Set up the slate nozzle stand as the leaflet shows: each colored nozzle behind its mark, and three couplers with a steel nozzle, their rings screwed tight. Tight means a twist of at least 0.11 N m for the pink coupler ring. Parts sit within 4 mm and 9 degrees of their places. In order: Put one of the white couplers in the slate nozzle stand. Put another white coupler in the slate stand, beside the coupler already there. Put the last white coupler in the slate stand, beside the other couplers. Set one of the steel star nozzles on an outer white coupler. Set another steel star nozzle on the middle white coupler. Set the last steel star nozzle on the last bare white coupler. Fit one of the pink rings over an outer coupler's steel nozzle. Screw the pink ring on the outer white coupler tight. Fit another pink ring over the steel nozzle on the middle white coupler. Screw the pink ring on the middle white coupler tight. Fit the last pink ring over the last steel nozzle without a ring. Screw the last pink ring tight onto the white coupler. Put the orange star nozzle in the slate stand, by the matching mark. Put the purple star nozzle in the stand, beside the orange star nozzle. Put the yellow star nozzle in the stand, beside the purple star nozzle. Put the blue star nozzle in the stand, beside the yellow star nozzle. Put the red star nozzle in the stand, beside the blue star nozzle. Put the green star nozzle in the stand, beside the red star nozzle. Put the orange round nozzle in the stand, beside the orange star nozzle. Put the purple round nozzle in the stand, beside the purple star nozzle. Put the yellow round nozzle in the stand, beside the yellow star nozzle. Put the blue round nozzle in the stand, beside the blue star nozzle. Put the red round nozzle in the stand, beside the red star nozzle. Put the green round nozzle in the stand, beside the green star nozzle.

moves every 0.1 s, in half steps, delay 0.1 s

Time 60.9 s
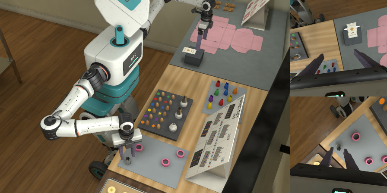C546 R479790433500600500596500529044e404723425 L590750614500600500545500589128e531690660

hold
hold
R500520500
R499542502
R500552500
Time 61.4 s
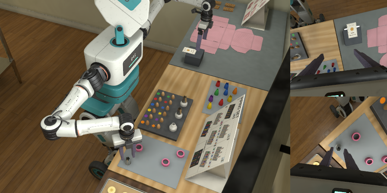C546 R479792433500600500596500529044e405723425 L590750614500600500545500589128e531689660

R500550500
R500536500
R500520500
R500508500
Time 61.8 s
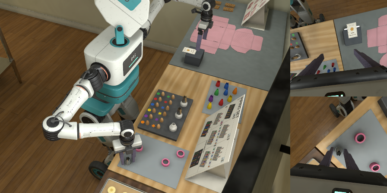C546 R479803433500600500596500529044e406724424 L590750614500600500545500589128e531689660

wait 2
R500500500500500500460
R500500500500500500460
R500500500500500500460
hold
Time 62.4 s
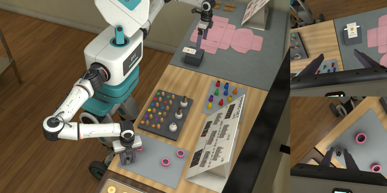C546 R479804433500600500596500529044e406724424 L590750614500600500545500589128e531689660

R500500500500500500470
hold
R499498502
R501482503
R505460504500498500500
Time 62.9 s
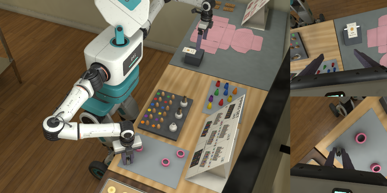C546 R479804433500600500596500529026e406724424 L590750614500600500545500589128e531689660

R517438512500494500500
R531424526502488501500
R547432542501486503500e562462481
R562448553499484502500e581446479
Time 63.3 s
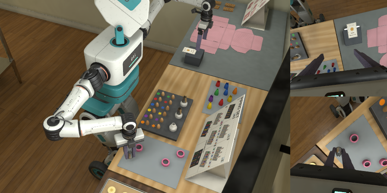C546 R483791436501600500594499533026e409722423 L590750614500600500545500589128e531689660

R572468561500484500500e596448485
R577484565503484499500
R576494567503482499500
R579498565501482498500
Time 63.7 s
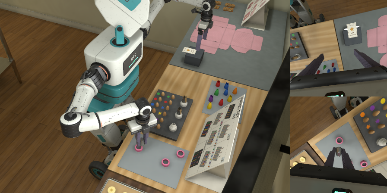C546 R498783449499600500589501545026e430711420 L590750614500600500545500589128e531689660

R578500567501484498500
R578502567501484498500e603474525
R579502565501484498500
R577500565501484498500
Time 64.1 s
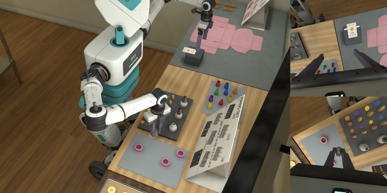C546 R516783464499600499583501556026e454704423 L590750614500600501545499589128e531689660

R573502563503486499500
R569506558503490499500
R556510547
R543510536e543498530
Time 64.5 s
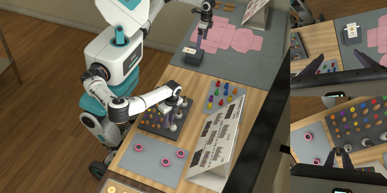C546 R532783478499600500577501564026e475703432 L590750614500600501545499589128e531689660

R529512525
R520514515
R510512508
R504508501
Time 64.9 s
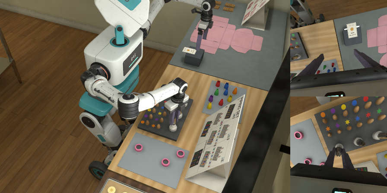C546 R539786484499600500576500564026e483704437 L590750614500600500545500589128e531689660

hold
R500502500
hold
hold
R500510500
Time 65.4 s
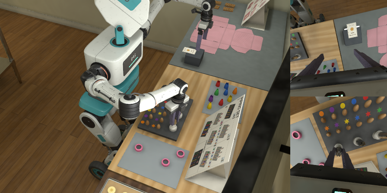C546 R540787484500600500576500564026e483705438 L590750614500600500545500589128e531689660

R500522500
R500524500
R500518500
R500514500
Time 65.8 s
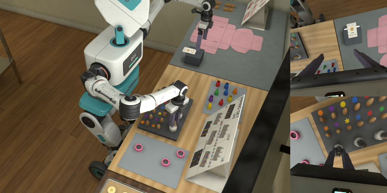C546 R540791484500600500576500564026e484706438 L590750614500600500545500589128e531690660

R500512500
hold
R500502500
hold
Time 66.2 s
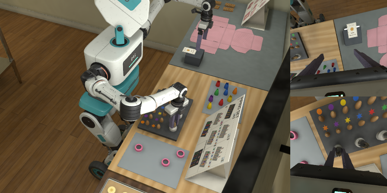C546 R540793484500600500576500564026e484708438 L590750614500600500545500589128e531689660

hold
R500500500500500500531
hold
hold
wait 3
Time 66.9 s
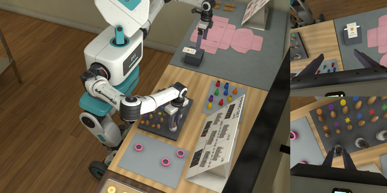C546 R540793484500600500576500564044e484708438 L590750614500600500545500589128e531690660

hold
hold
R500490500
R500470500500498500500
R502448488500492500500
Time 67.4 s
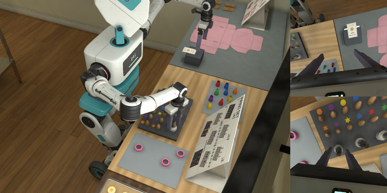C546 R540792484500600500576500564057e484707438 L590750614500600500545500589128e531689660

R505434466500486500500
R510440440500482500500
R514462416500480500500
R519484403500478500500e473504480
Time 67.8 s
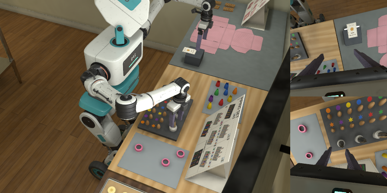C546 R541780477500600500570500572057e479703435 L590750614500600500545500589128e531689660

R518502398499478502500e478508484
R517518402500480500500
R517534408498484499500
R512544428498490499500
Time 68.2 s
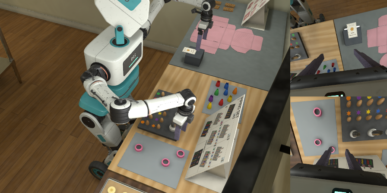C546 R545779455500600501557499582057e474706431 L590750614500600500545500589128e531690660

R508548458
R504542482
R502526494
R501512498
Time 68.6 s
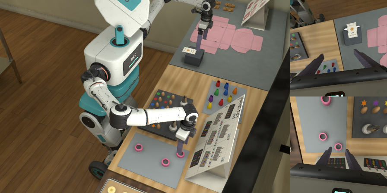C546 R547789444500600501553500585057e474711430 L590750614500600500545500589128e531690660

hold
hold
hold
R499522502
